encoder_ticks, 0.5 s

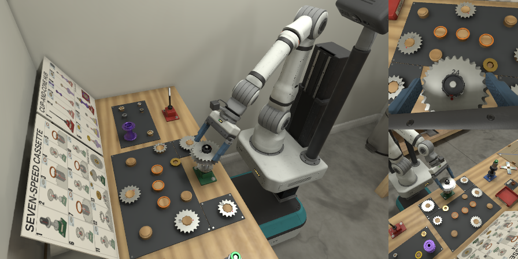R joints -24 -15 134 -18 23 -154, 449 143 141, 61 14 -78, 22 -98 0, 98. Torso joints 320. Camera 721 701 762, -28 -70 -66, -94 35 3
1775,1880,3574,1841,2311,293,98,320

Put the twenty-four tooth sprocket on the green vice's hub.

1776,1887,3589,1824,2290,312,88,320
